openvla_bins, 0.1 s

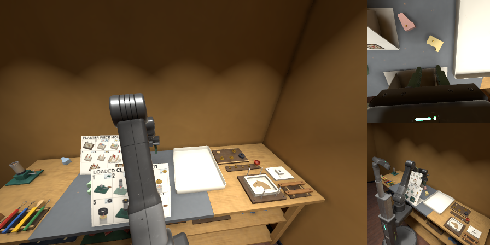R -216 206 850, 0 89 45, 99 -5 10, 36. Base. Camera 796, 0 -89 -45

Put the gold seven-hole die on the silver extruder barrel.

129 128 128 128 128 128 83 122 104 128
